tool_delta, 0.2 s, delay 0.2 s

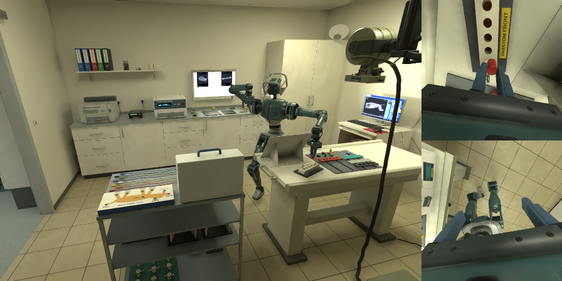R 376 447 2238, 0 100 0, -77 0 64, 110. L 835 737 1680, 0 100 0, -36 0 93, 19. Base. Camera 876, 0 34 94, 100 1 0

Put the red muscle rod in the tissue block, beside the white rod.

R500500500 L500500500500500500492 B587447581
